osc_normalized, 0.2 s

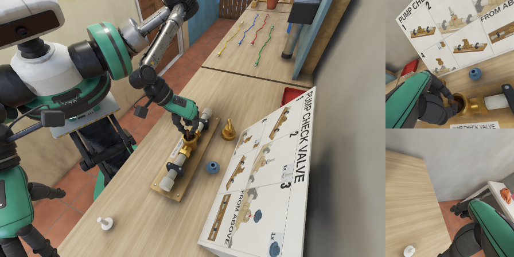R 547 -90 1046, 0 0 -100, 96 -30 0, 96, tips 15 -12 123, 21 106 124, 4 106 125, -13 107 122, -28 104 102. L 447 272 948, 1 0 -100, -67 -74 -1, 0, tips 15 -36 124, 16 -58 125, 6 -43 71, -10 -40 63, -21 -39 57. Base. Camera 770 90 1396, -55 35 -76, 58 81 -5

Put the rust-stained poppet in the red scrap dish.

[0.000, 0.000, 0.000, 0.000, 0.000, 0.000, -1.00, 0.000, 0.000, 0.000, 0.000, 0.000, 0.000, 0.000, 0.000, 0.000, 0.000, 0.000, 0.000, 0.000, 0.000, 0.000, 0.004, 0.014, 0.175, 0.000, 0.000, 0.000, 0.99, 0.000, 0.000, 0.000, 0.000, 0.000, 0.000, 0.000, 0.000, -0.008, 0.000, 0.000, -0.008, 0.004, 0.000, -0.015, 0.000, 0.000, 0.000]
